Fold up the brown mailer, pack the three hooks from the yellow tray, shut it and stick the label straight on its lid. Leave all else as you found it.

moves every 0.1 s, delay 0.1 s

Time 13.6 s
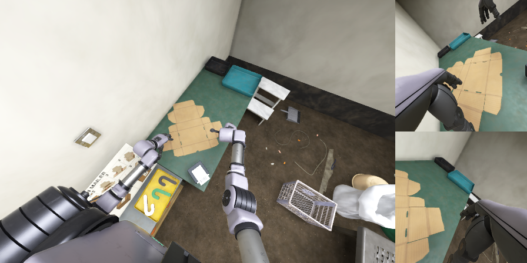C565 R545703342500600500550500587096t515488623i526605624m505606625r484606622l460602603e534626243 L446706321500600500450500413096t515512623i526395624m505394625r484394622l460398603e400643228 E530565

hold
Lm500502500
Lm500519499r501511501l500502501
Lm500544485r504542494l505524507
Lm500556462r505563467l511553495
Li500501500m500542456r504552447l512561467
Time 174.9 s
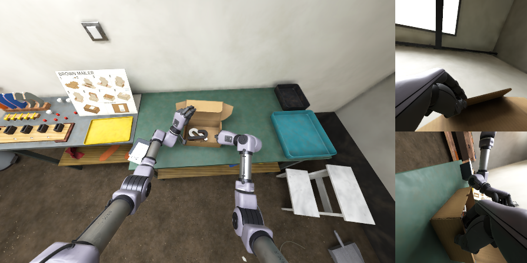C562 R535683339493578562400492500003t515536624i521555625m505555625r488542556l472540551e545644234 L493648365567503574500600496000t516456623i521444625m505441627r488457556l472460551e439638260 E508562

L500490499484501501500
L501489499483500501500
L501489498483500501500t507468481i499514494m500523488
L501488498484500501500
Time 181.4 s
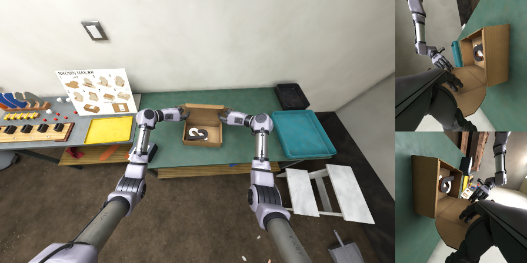C562 R543659366481548586402499479080t515500625i525593625m505595626r489541566l473538560e558631253 L473659371530548582406501534080t515501625i525406626m505406626r489460566l473463559e435637261 E508562

R495500489500504500500t500511500i499490500m500489500 L504500488500496500500t500489500i499510500m500511500
R492499477500507500500t500511500i499489500m500488500 L505500477500493500500t500489500i499511500m500511500
R489500473500507500500t500498500i499489500m500488500 L506501472500493500500t500502500i499511500m500511500
R487500479500505500500i499489500m500489500 L509500477500495500500i499511500m500511500
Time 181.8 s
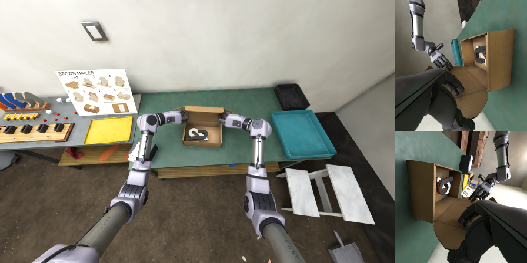C562 R541659360487548587401500486060t515506624i523580625m505582626r489541566l473538560e555636247 L474659365525548584404500528060t515494625i524419626m505419626r489460566l473463559e437641255 E508562

R486498488500503500500i499489500m500489500 L511498486500497500500i499511500m500511500
R487498491t500502500i499489500m500489500 L512498490t500499500i499511499m500511499
R487500493t500503501i500495500 L512500491t500497501i499506500m500506500
R487500496t499503501i500495500m500494500 L512500493t499497501i499505500m500506500
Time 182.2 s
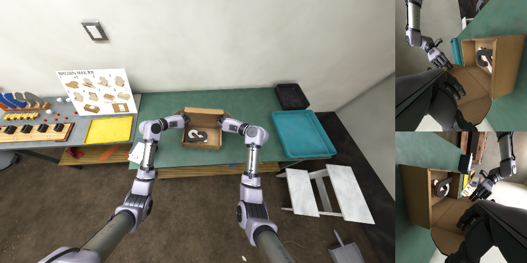C562 R537659355491549587401500490056t516497624i522567626m505568626r489541566l473538560e549641240 L477659359521548585403500524057t516504624i522433625m505433625r489460566l473463559e441645247 E508562

R488500498t500510501i500497499m500497499 L511500497i500502500m500501500
R488500499500499500500t501526501i499491497m500493496r500500498l500500498 L510500498500501500500t501481502i500505499m500505498r500500499l500500499
R488501500500498500500t502541499i499486495m500488494r500500497 L511501498500502500500t502465501i499510496m500510495r500500497l500500497
R488501501t502540496i499486495m500488494l500500497 L512501498t503455498i499514495m500514493
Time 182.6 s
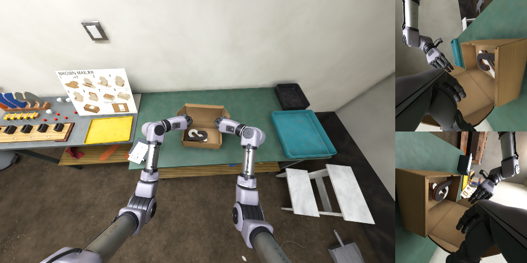C562 R533658354491548587401500489039t515506625i522560624m505561623r489541565l473538559e545642239 L481658357521548585403500524050t514502624i522437625m505438624r489460565l473463559e445646245 E508562

R493500501t502532492i499487496m500487495r500500497 Lt502466496r500500497
Rt502525491i499484497m500485497r500500497l500500498 Lt502469490i498517496m500517496r500500497l500500498
Rt501517493m500487499l500500498 Li499516497m500515498l500500498
Rt501512496i499487498m500491501r500500497l500500498 Lt501486494i499514498m500512499r500500497l500500498
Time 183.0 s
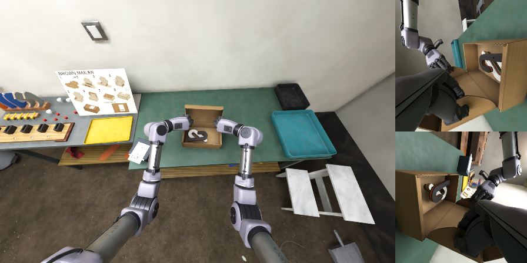C562 R531659354490548587401500488000t516533622i520547622m505546619r489541561l473538556e543641239 L483659357522548585403500525000t517467622i521452621m505453619r489459561l473463556e447646245 E508562

Rt500508498i499491498m500495501l500500498 Lt500490496i499510498m500508499l500499498
Rt500504499i500496499m500499501r500501497l500501498 L501500501t500495499i500504500m500503501r500499497l500499498
Rt500501499i500498499m500501501r500501497l500501498 Lt500498499i500501500m500501501r500499497l500499498
Rt500499500i500501500m500502501l500501498 Lt500501500i500499500m500499501l500499498
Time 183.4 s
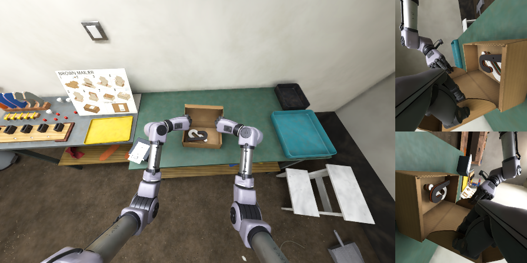C562 R531659354490548587401500488000t515527623i520542622m505542622r488541557l473539553e543641239 L484659357522548585403500526000t516472623i520456623m505458622r488459558l473462553e447645245 E508562

Rt500498500i500502501m500503502r500501499 Lt500503501r500499499
Rt500498501i500504502r500500501l500501500 Lt500504501i500498501m500499501r500499501l500499500
Rt500498501r500500503l500500501 Lt499499501i500499501m500498502r500500502l500500501
Rt500513501i501511503m500513502r500499506l500499505 Lt499488500i501486502m500483502r500501506l500501505
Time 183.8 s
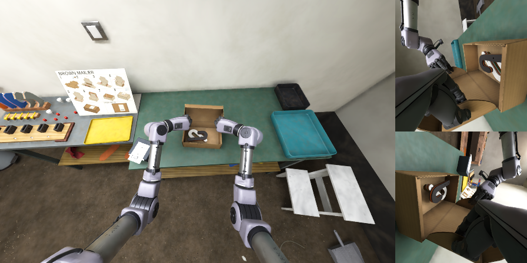C562 R531659354490548587401500488006t515523624i520543623m505545624r488542557l472539552e543641239 L484659357523548585403500526006t516477624i520455624m505457623r488458557l472461552e447645245 E508562

Rt500514500i502518502m500516501 Lt499488500i501484502r500501507
Rt500514499m500515501r500499506l500499505 Lt500488500m500484501l500501505
Rt500509498i501512500r500499505l500499504 Lt500492499i501492500r500501504l500501504
hold
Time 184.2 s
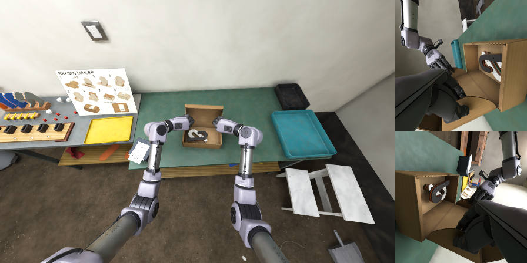C562 R531659354490548587401500488014t515532625i522560625m505562625r489540565l473538558e543641239 L484659357523548585403500526013t515467625i522439626m505439625r489459565l473462558e447645245 E508562

Rl500500501
Li500499500
Rt500503499 Lt500497499
Rt500505499i500499500 Lt500496499m500501500
Rt500502500i500495500m500496500 L499499500t500498499i500503500m500504500
Rt500501500i499494500m500495500 L497500500t500499500i500504500m500505500
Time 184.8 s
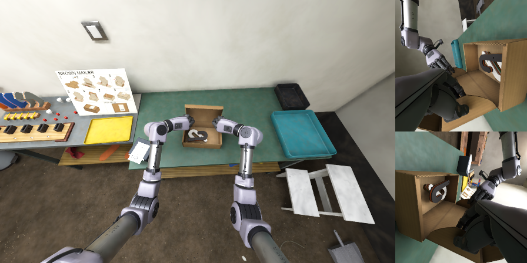C562 R531659354490548587401500488014t515534624i522562626m505562625r489540566l473538559e543641239 L484659357523548585403500526014t515466625i522438625m505438625r489460566l473463559e447645245 E508562

Ri499494500m500495500 L497500500i500504500m500505500
Ri499493500m500495500 Li500505500m500506500
R500500500i499494500m500495500 Lt500499500i500505500m500506500
Rm500495500 Li500505500m500506500
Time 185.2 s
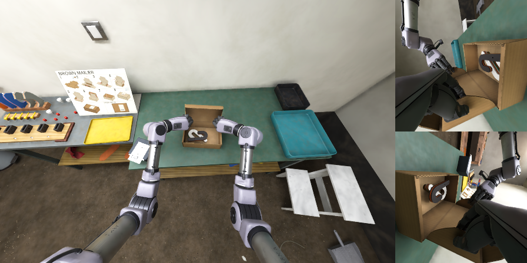C562 R531659354490548587401500488009t515532625i521555626m505557625r489540566l473538559e543641239 L483659357523548585403500526009t515467625i521442625m505444626r489460566l473463559e446646245 E508562

Rt500506498i500496498m500499499 Li500505500
Rt501516495i499493497m500496497r500500498l500500498 Lt500493498i500501499m500502498
Rt503525490i499489494m500492494r500500497 Lt501483494i500505497m500505496r500500498l500499498
Rt504530487i499486493m500489493l500500497 Lt503473489i499509495m500509494r500500497l500500497
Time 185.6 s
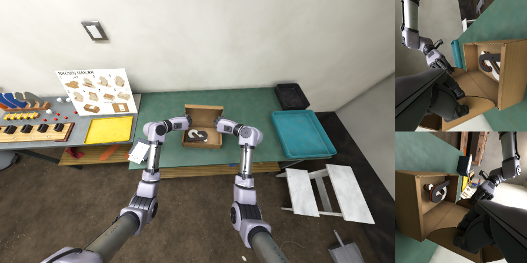C562 R531659354490548587401500488001t515535624i521550625m505551624r489540565l473538558e543641239 L483659357523548585403500526002t515466625i521448625m505450624r489460566l473463559e446646245 E508562

Rt504529487i499484492m500491495r500500497 Lt504469486i499512494m500511493
Rm500492496r500500497l500500498 Lt504471487r500500497l500500498
Rl500500498 Li499513494m500511493r500500497l500500498
Rr500500497l500500498 Ll500500498
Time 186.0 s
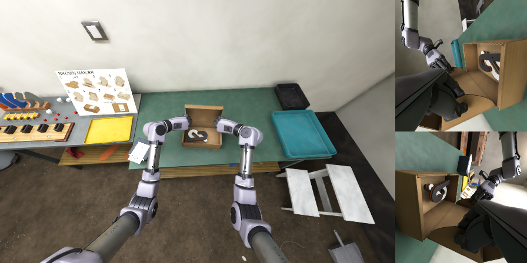C562 R531659354490548587401500488000t515537624i521550625m505549622r489540561l473538556e543641239 L482659357522548585403500526000t515462624i521448624m505451624r489460562l473462556e446646245 E508562

Rl500500498 Lt503473487r500500497l500500498
R498504494504499500500r500501497l500501498 L500504494503501499500l500499498
R496512484509499500500 L500511484509501499500
R496520476514500500500 L499519476514500499500r500499498l500499498
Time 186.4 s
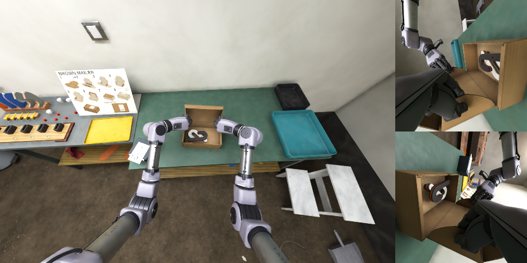C562 R531659353490547588401500488000t515537624i521550625m505549623r489540559l473538554e543642238 L483659357523547585403500526000t515462623i521448624m505450624r489460559l473462554e446646244 E508562

R496525474515500499500t503528487r500501498l500501498 L499524474515500499500
R497529477515500499500 L499529478515500499500
R497534480514499499500 L499533480514500499500t506471487m500510494r500499499l500499499
R498530484509499499500 L498529484509500499500
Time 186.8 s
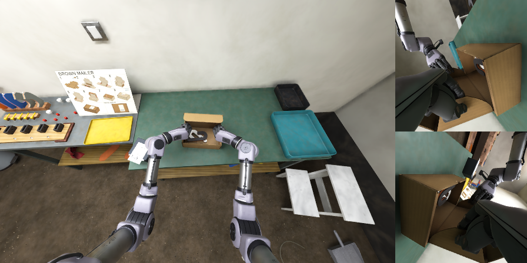C562 R530665345490527596401504489000t512536624i521550625m505549622r488542556l472539551e542648224 L482665349523527594403496525000t512464624i521449624m505451623r488458556l473461552e443650230 E508562

R499518492503499500500t509531487r500500501l500501500 L499517492
L499507499499501500500t509470486r500500501l500499499
Rt511531486m500494496 L500505500
R499506498497500500500
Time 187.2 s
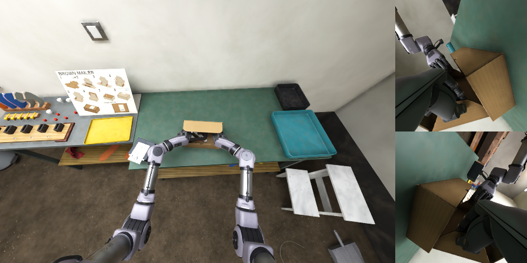C562 R530671342490516598401506489000t511535624i521550625m505548622r488543555l472540551e544649219 L482671345523516596403494525000t511463624i521449624m505451623r488457555l472460551e441651225 E508562

hold
Lt510470486
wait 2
R498507498498499500500 L500506498498500501500
R498510497500499500500 L500509498500500500500
